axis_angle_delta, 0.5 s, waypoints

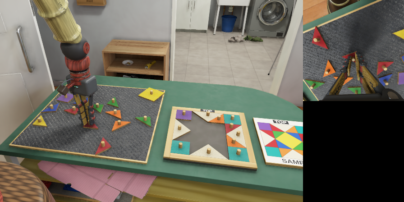R 526 -19 888, 0 0 -100, 26 97 0, 13. Camera -115 -404 1430, 82 19 -55, 22 -98 -1

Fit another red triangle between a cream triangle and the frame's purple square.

position: 0.0 -0.1 1.3; gripper: 0.8
